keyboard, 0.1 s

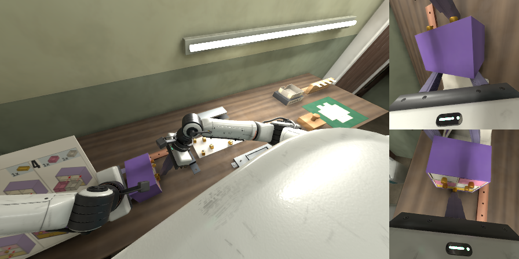R -128 525 215, -46 86 -22, -43 0 90, 0. L -251 506 171, -22 85 48, 37 52 -77, 70. Base. Camera 551, 0 76 65, 100 0 0

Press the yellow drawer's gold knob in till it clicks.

-
